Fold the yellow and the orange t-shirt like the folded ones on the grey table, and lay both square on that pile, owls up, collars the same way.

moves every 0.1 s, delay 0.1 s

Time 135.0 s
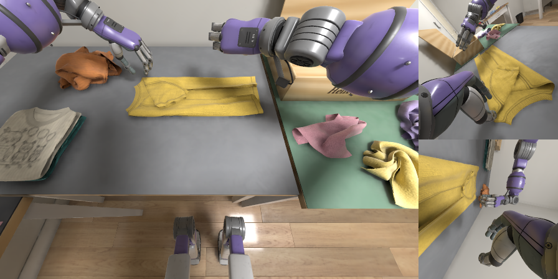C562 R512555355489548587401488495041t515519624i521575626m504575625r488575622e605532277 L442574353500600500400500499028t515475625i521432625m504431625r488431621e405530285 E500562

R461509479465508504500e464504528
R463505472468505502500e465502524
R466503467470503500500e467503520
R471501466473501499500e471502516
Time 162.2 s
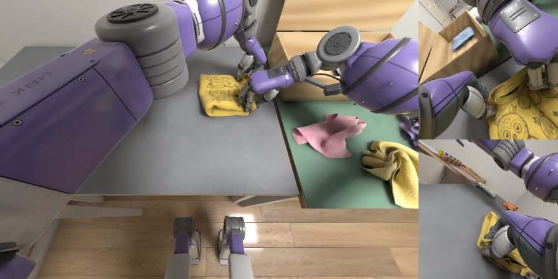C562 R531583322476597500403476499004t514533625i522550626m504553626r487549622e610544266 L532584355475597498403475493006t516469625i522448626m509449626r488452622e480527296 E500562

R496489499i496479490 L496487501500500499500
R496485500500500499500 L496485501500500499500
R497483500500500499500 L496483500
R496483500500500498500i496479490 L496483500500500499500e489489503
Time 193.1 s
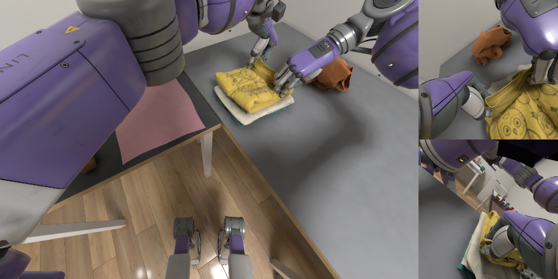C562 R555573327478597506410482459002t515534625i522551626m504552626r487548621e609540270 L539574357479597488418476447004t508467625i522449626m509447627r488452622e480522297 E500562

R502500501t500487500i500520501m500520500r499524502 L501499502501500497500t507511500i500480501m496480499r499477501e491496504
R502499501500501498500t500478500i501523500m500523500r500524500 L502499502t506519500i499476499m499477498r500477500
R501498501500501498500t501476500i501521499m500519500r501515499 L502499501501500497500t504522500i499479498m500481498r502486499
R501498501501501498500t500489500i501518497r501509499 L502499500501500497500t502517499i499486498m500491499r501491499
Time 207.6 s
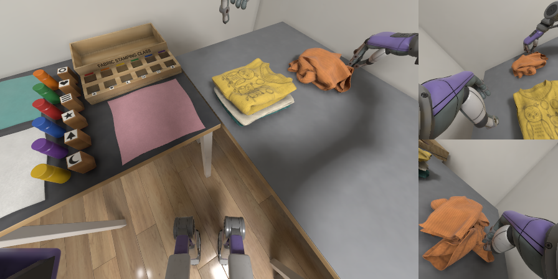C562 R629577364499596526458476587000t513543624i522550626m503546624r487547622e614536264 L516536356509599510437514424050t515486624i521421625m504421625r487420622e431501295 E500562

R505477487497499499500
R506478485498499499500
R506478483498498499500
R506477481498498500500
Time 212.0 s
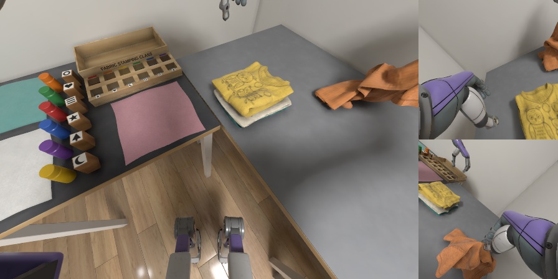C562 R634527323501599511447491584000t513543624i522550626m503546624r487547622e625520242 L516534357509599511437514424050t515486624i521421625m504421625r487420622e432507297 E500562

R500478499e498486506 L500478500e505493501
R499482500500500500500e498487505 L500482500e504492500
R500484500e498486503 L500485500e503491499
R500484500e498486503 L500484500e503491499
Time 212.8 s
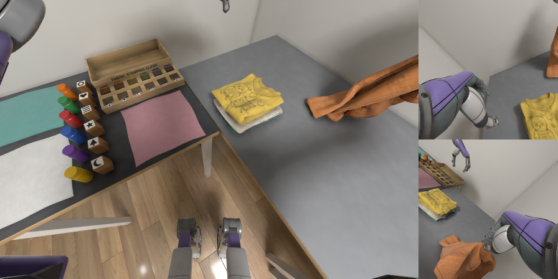C562 R634524326501599512447491584000t513543624i522550626m503546624r487547622e623522249 L516532361509599511437514424050t515486624i521421625m504421625r487420622e436513300 E500562

R500482500e498483502 L500481500501500500500e503487498
R500479500e498481502 L500480500e504486498
R500477500e498479502 L500478500e504483497
R500477500e498479502 L500477500e505483497
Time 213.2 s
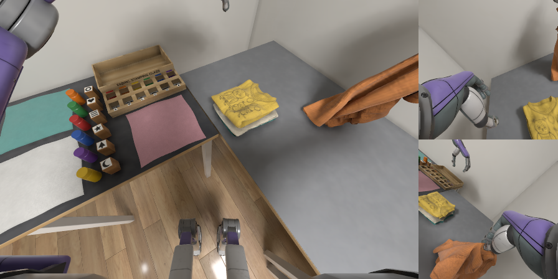C562 R634525327501599512447491584000t513543624i522550626m503546624r487547622e622524251 L516532362509599512437515424050t515486624i521421625m504421625r487420622e437516301 E500562

R500480500e498482502 L500480499e505485497
R500479500501500500500e497481502 L500479499e505484497
R500475500e497477502 L500476500e506481496
R500477499e497476501 L500477500e507482495
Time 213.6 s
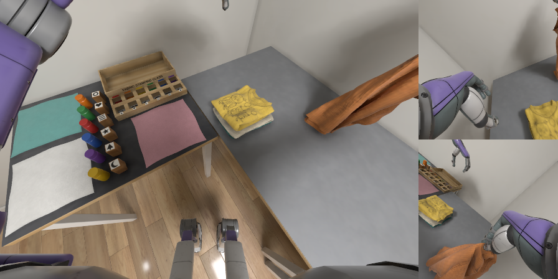C562 R634525330501599513447490584000t513543624i522550626m503546624r487547622e621525255 L516532365509599512437515424050t515486624i521421625m504421625r487420622e438519303 E500562

R500478500e496476502 L500478500e508483495
R500479501e496476502 L500479500e508483493
R500484501499500500500e496478499 L500485501e508485492
R500491501e496484500 L500492501499500500500e508491493
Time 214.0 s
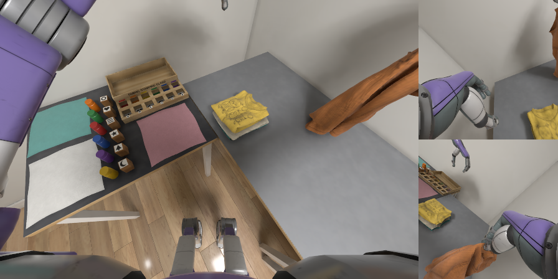C562 R634527335501599513447490584000t513543624i522550626m503546624r487547622e620526260 L516534370509599512437515424050t515486624i521421625m504421625r487420622e441523305 E500562

R500498501499500500500 L500500501e507500497
L500504501e504505500
R500500500 Le502503501
hold
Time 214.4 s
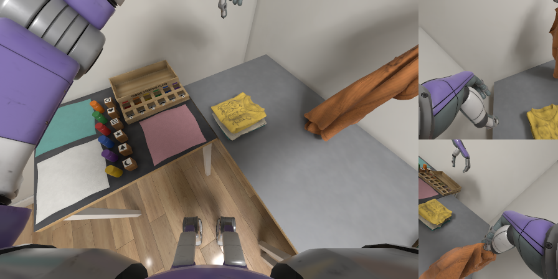C562 R634531337501599511447491584000t513543624i522551626m503546624r487547622e619527263 L516539372509599510437514424050t515486624i521421625m504421625r487420622e444526305 E500562

L500496499500500500500
hold
hold
hold
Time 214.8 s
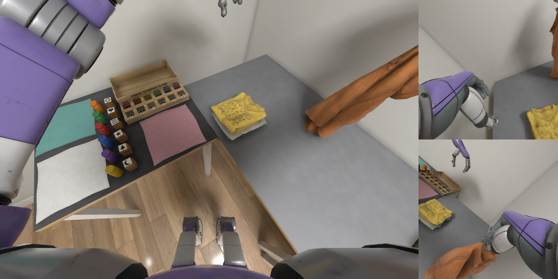C562 R634531337501599511447491584000t513543624i522551626m503546624r487547622e619527263 L516538372509599510437514424050t515486624i521421625m504421625r487420622e444526305 E500562

hold
hold
hold
hold
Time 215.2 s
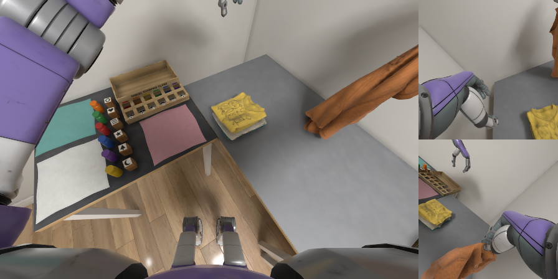C562 R634531337501599511447491584000t513543624i522551626m503546624r487547622e619527263 L516538372509599510437514424050t515486624i521421625m504421625r487420622e444526305 E500562

hold
hold
hold
hold
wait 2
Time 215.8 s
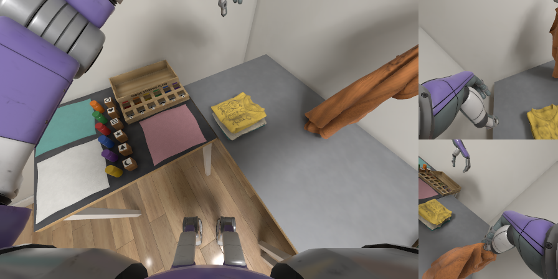C562 R634531337501599511447491584000t513543624i522551626m503546624r487547622e619527263 L516538372509599510437514424050t515486624i521421625m504421625r487420622e444526305 E500562

hold
hold
hold
hold
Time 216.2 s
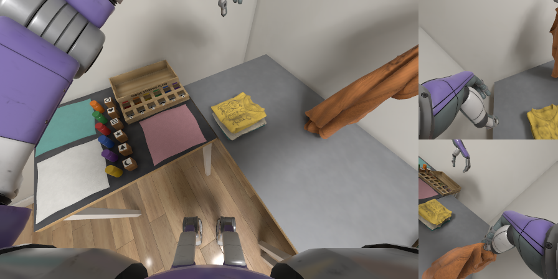C562 R634531337501599511447491584000t513543624i522551626m503546624r487547622e619527263 L516538372509599510437514424050t515486624i521421625m504421625r487420622e444526305 E500562

hold
hold
hold
hold
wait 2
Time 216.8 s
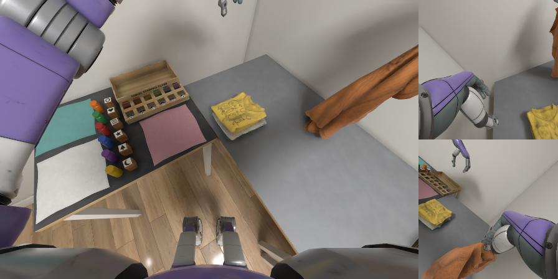C562 R634531337501599511447491584000t513543624i522551626m503546624r487547622e619527263 L516538372509599510437514424050t515486624i521421625m504421625r487420622e444526305 E500562

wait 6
R498499497500500499500 L492500498
R495497494500500498500 L484500496499501499500
R493495490500501497500 L477500494498502499500
R492494488501501497500 L474501494498503499500
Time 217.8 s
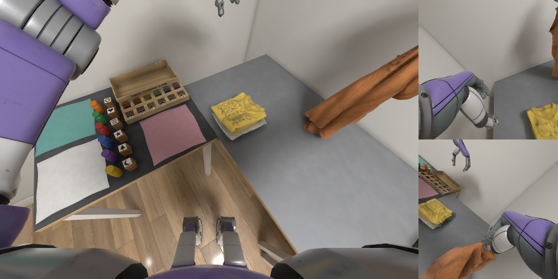C562 R634530336502599511447492584000t513543624i522551626m503546624r487547622e619527261 L513538371509599510436514424050t515486624i521421625m504421625r487420622e441527305 E500562

R491495487501500497500 L471501493498503499500
R490495486501500497500 L468501492497503499500
R490494485501500497500 L465502490497504499500
R490493483501501496500 L462502490497504498500
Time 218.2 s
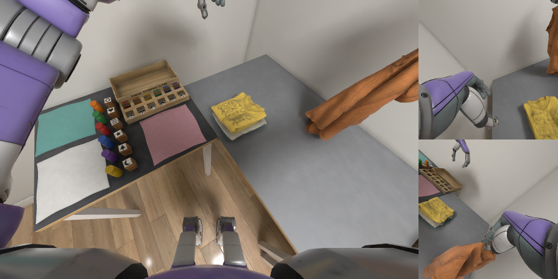C562 R630528331507599513447493584000t513544624i522551626m503546624r487547622e622528254 L501539368511599507434512426050t515486624i521421625m504421625r487420622e432529303 E500562

R489494482501501496500 L461503489496504498500
R489494480502501496500 L459504488496504498500
R489495480502500496500 L459504486496504498500
R488495480501500495500e505461450 L458504485496504499500
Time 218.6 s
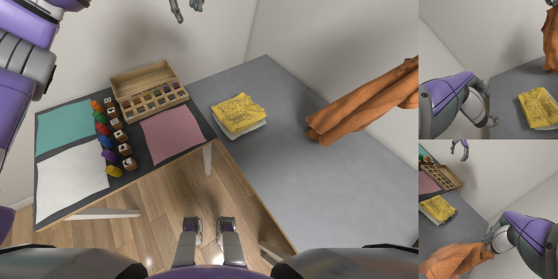C562 R626526324514598515448495585000t513544624i522551626m503546624r487547622e625526243 L485540364514599502430511430050t515486624i521421625m504421625r487420622e420533298 E500562

R487496479501500495500e499451446 L456505485496505499500
R487498477501501496500e494457449 L455505484496505498500
R488500477502501497500 L456506482495505498500e473504481
R489500477502501497500 L457504481495506498500e475501481
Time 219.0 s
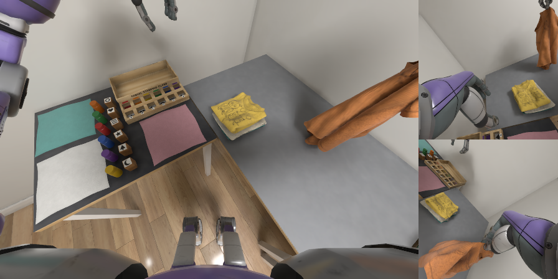C562 R621524315521596516448497585000t513544624i522551626m503546624r487547622e626510223 L468542357517599495426509434050t515486624i521421625m504421625r487420622e409536291 E500562

R490500477501501497500 L458506481493507498500e480501483
R489500478501500497500 L459508482492508498500e485501487
R489500478501500497500 L459508482491509498500
R490501478501500497500 L460509482491509498500
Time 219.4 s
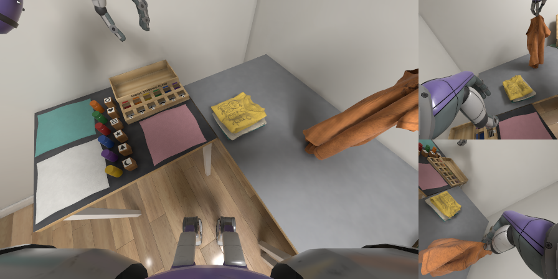C562 R616524305526595518448498586000t513544624i522551626m503546624r487547622e621503207 L448544348519597484419506442050t515486624i521421625m504421625r487420622e399537283 E500562

R491500478501501497500 L460509481491508498500
R491500479501501497500 L463510482492508498500
R491500480501500497500 L465511483492508498500
R491500481500500497500 L467511484493507498500
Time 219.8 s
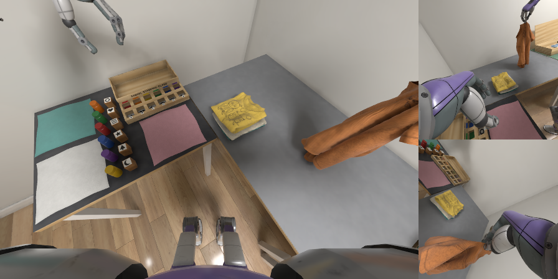C562 R613524297530593520449498586000t513544624i522551626m503546624r487547622e618502199 L434548340520594471413503450050t515486624i521421625m504421625r487420622e396537280 E500562

R492500482500500498500 L468510484493507499500e493492494
R493500483501500498500 L471509485493507499500e493488495
R494500484501500498500 L474508487494506499500e494488495
R495500486500500498500 L478509488495505499500e495492497
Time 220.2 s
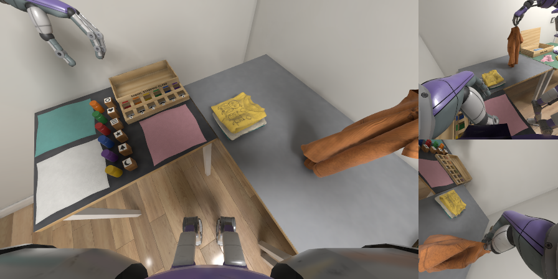C562 R610524290534592521449499586000t513544624i522551626m503546624r487547622e614502191 L421552333519590460409501459050t515486624i521421625m504421625r487420622e393535277 E500562

R495500489500500498500 L480507490496504499500e496492497
R496500491 L484506492496504499500e499493499
R498500494 L490503495
R500499497500501500500
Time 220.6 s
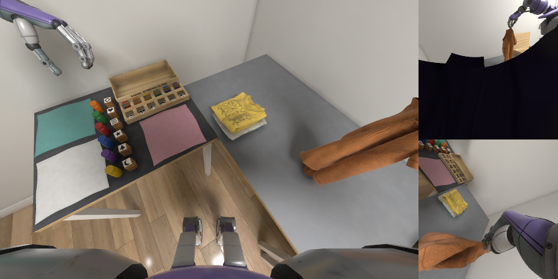C562 R608524284536591521449500586000t513544624i522551626m503546624r487547622e611503185 L412555329518587454406500465050t515486624i521421625m504421625r487420622e392531276 E500562

R500500500
hold
hold
L500500500
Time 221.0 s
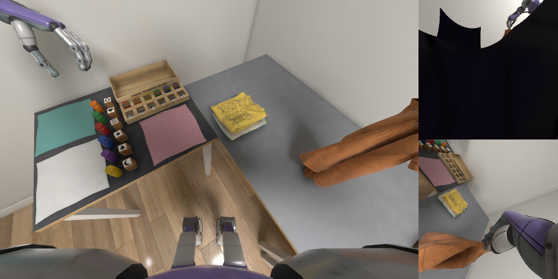C562 R608524284536591521450500586000t513544624i522551626m503546624r487547622e611503185 L411555328517586453406500466050t515486624i521421625m504421625r487420622e392531276 E500562

hold
hold
hold
hold
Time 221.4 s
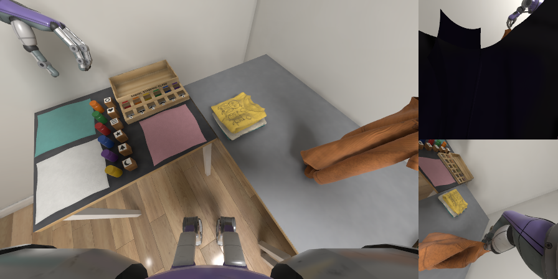C562 R608524284536591521450500586000t513544624i522551626m503546624r487547622e611503185 L411555328517587453406500466050t515486624i521421625m504421625r487420622e391531276 E500562

hold
hold
hold
hold
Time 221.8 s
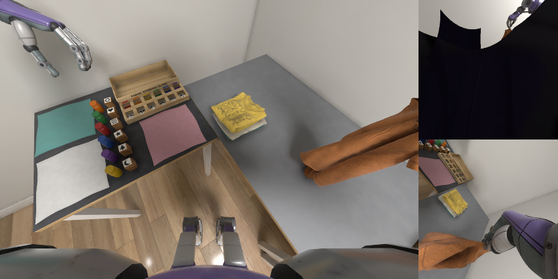C562 R608524284536591521450500586000t513544624i522551626m503546624r487547622e611503185 L411555328517586453406500466050t515486624i521421625m504421625r487420622e392531276 E500562

hold
hold
hold
hold
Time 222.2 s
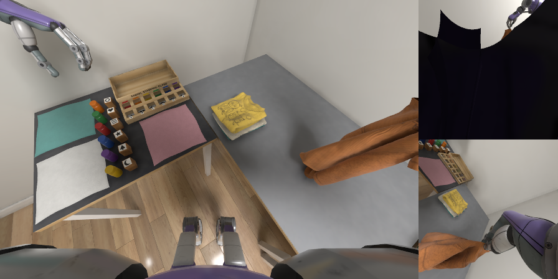C562 R608524284536591521450500586000t513544624i522551626m503546624r487547622e611503185 L411555328517586453406500466050t515486624i521421625m504421625r487420622e392531276 E500562

hold
R499500502500499500500 B500500498
R497500504 B501500495
R496500506500498500500 B501500491
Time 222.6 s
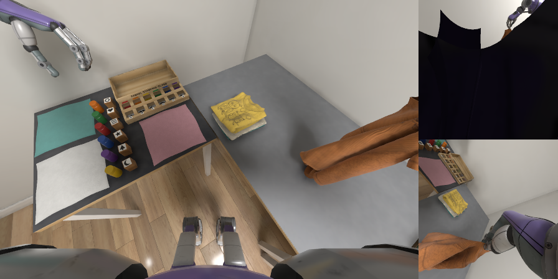C562 R607524284536591521449500586000t513544624i522551626m503546624r487547622e611503185 L411555328517587453406500466050t515486624i521421625m504421625r487420622e391531276 E500562

R495500507500497500500 B502500488
R493499509500497500500 B502500485
R492499510500497500500 B502500483
R491500512500496500500 B502501481
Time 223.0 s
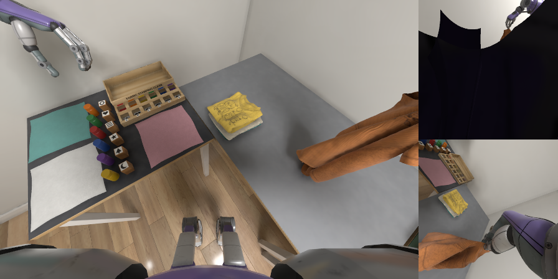C562 R605524288536591522446500584000t513544624i522551626m503546624r487547622e613502189 L411555328517587453406500466050t515486624i521421625m504421625r487420622e391531275 E500562

R490500512501496500500 B503501479
R488500513501496500500 B503501478
R487500514500495500500 B503500477
R488500514500495500500 B503500477
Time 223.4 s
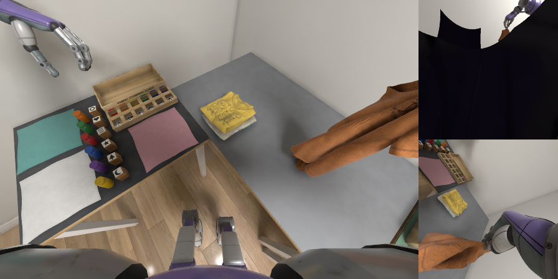C562 R600524293534591525441500581000t513544624i522551626m503546624r487547622e616502194 L411555328517586453406500466050t515486624i521421625m504421625r487420622e391531275 E500562

R488500513500495500500 B503500476
R487500512500495500500 B503500476
R487500512500495500500 B503500477
R488500511500496500500 B503501478
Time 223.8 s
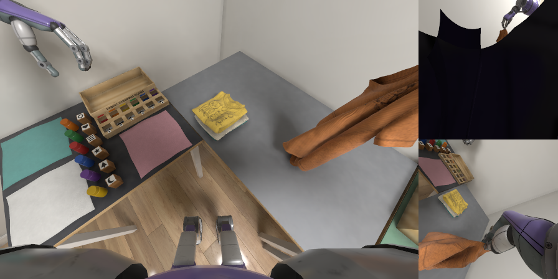C562 R595524298532591527435500576000t513544624i522551626m503546624r487547622e619502202 L411555328517586453406500466050t515486624i521421625m504421625r487420622e391531275 E500562

R489500510500496500500 B503501480
R489499509501496500500 B502500482
R491500508501497500500 B502500485
R493500506500498500500 B502500487
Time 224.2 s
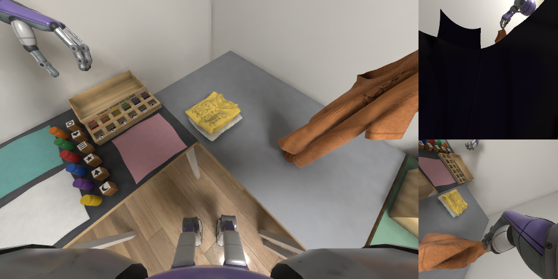C562 R590524302531590529431500572000t513544624i522551626m503546624r487547622e622503208 L411555328517586453406500466050t515486624i521421625m504421625r487420622e391531275 E500562

R494500504500498500500 B501500490
R495500504500498500500 B501500493
B500500496
hold
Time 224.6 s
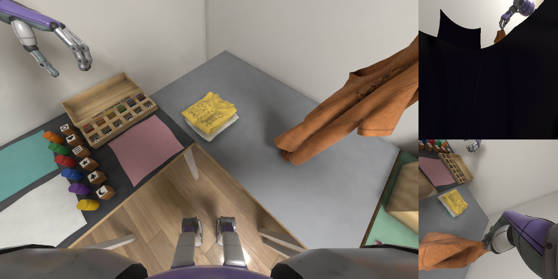C562 R588524304530591530429500571000t513544624i522551626m503546624r487547622e623503212 L411555328517586453406500466050t515486624i521421625m504421625r487420622e392531276 E500562

hold
hold
hold
hold
hold
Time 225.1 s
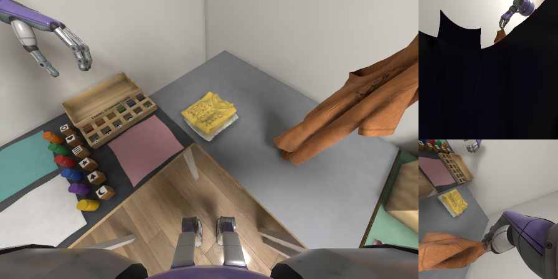C562 R588524304530591530429500571000t513544624i522551626m503546624r487547622e623503212 L411555328517586453406500466050t515486624i521421625m504421625r487420622e392531276 E500562

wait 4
B500500499
B501500492
B503499478
B505499462
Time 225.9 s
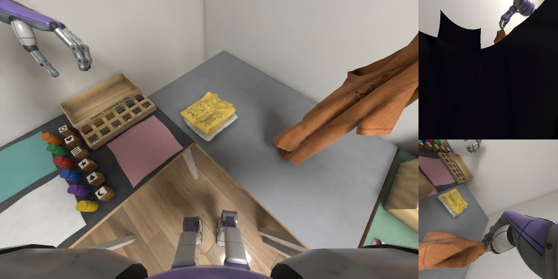C562 R588524304530590530429500571000t513544624i522551626m503546624r487547622e623503213 L411555328517587453406500466050t515486624i521421625m504421625r487420622e391531275 E500562

B507499447
B509498435
B510498428
B510498426
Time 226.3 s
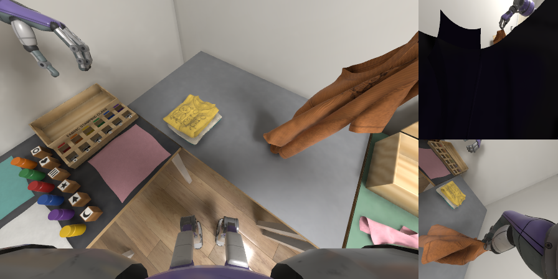C562 R588524304530590530429500571000t513544624i522551626m503546624r487547622e623503215 L411555328517586453406500466050t515486624i521421625m504421625r487420622e390531273 E500562

B510498427
B510498430
B508498440
B506498453
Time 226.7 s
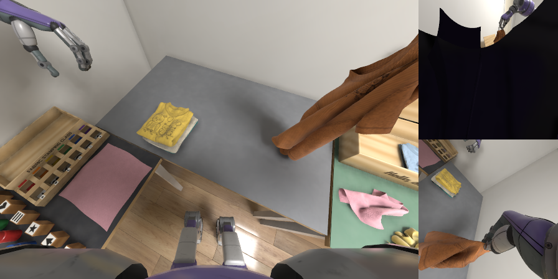C562 R588524304530591530429500570000t513544624i522551626m503546624r487547622e623503214 L411555328517586453406500466050t515486624i521421625m504421625r487420622e390531273 E500562

B504499467
B502500483
hold
hold
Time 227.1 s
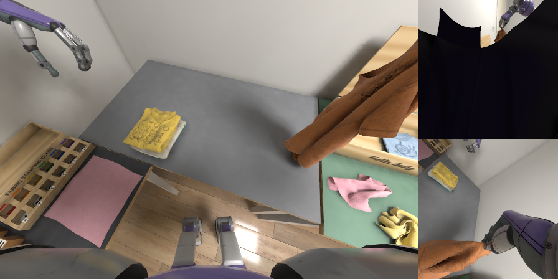C562 R588524304530591530429500570000t513544624i522551626m503546624r487547622e623503212 L411555328517586453406500466050t515486624i521421625m504421625r487420622e391531276 E500562

hold
hold
hold
hold
